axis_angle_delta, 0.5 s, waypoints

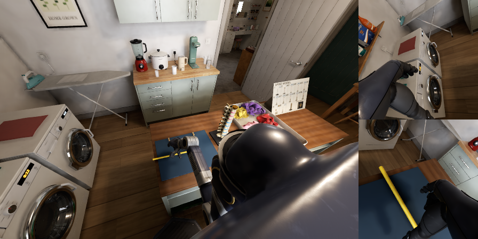R 439 -300 905, 0 1 -100, 100 5 0, 72, tips 15 -12 123, 15 106 124, 6 43 75, -10 40 66, -22 39 59. L 494 348 1363, 0 0 -100, -100 0 0, 96, tips 15 12 123, 21 -106 124, 4 -106 125, -13 -107 122, -28 -104 102. Base. Head -40 45. Camera 94 -52 1626, 54 -46 -70, -64 -76 0

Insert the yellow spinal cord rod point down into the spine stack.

right position: 1.1 2.6 1.6; rotation: -0.82 0.20 -0.54 10.0; gripper: 3.7; thumb: 0.0 2.5 0.2; index: -0.1 -2.7 0.1; middle: 0.0 0.0 0.0; ring: 0.0 0.0 0.0; little: 0.0 0.0 0.0
left position: 0.0 0.0 0.0; rotation: 0.37 -0.93 -0.02 0.1
base: 0.0 0.0 0.0
head: 0.1 0.0
